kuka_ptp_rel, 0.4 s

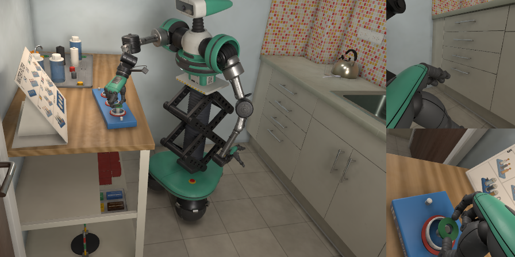R joints 93 3 -82 65 56 -63 44, 624 127 904, 0 3 -100, 92 40 1, 20, tips 17 22 107, 17 70 108, 6 45 64, -10 41 58, -21 41 52. L joints -8 33 -41 55 59 -101 -126, -112 350 508, -77 32 -55, 60 63 -48, 96, tips 15 12 123, 21 -106 124, 4 -106 125, -13 -107 122, -28 -104 102. Torso joints 204. Base. Camera 1293 1297 1532, -62 -63 -47, -75 66 12

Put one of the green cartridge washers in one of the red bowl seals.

R: PTP_REL {A1 -1.58, A2 -0.16, A3 -0.63, A4 -0.44, A5 -1.32, A6 1.37, A7 0.39}
R: GRIP(4.6)
